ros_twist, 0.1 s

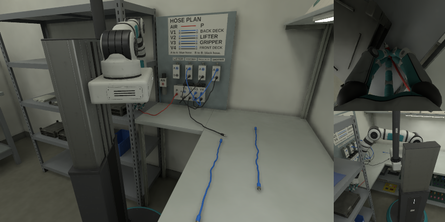R -8 655 19, -33 41 -85, 53 -66 -53, 12, tips 0 -13 146, 12 -4 146, 10 11 147, -10 10 147, -12 -4 146. Base. Camera 224 -713 530, 1 93 -37, 100 -2 -2

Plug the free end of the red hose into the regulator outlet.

twist: {linear: {x: 0.050, y: -0.025, z: 0.095}, angular: {x: 0.00, y: 0.00, z: 0.00}}
gripper: {position: 0.000}
thumb: {thumb_x: 0.000, thumb_y: 0.011, thumb_z: 0.004}
index: {index_x: 0.000, index_y: 0.000, index_z: 0.000}
middle: {middle_x: 0.000, middle_y: 0.000, middle_z: 0.000}
ring: {ring_x: 0.010, ring_y: -0.001, ring_z: 0.003}
little: {little_x: 0.000, little_y: 0.000, little_z: 0.000}
cmd_vel: {linear: {x: 0.000, y: 0.000}, angular: {z: 0.00}}
